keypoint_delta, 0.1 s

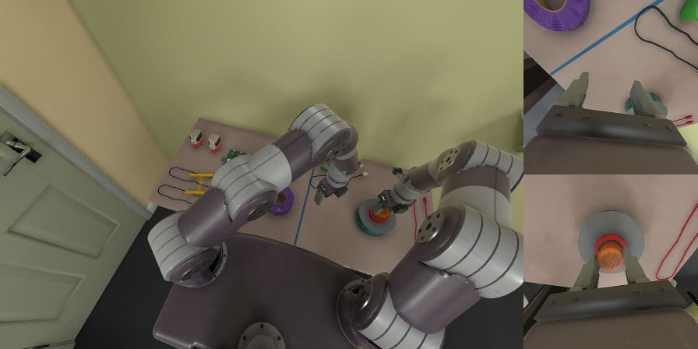R 444 795 313, 0 100 -1, 100 0 7, 45. L 237 765 357, 0 100 -1, 85 0 52, 75. Base. Camera 895, 0 86 50, 100 0 0

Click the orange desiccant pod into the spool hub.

R500516499512501502488500501 L500500500 B500500500
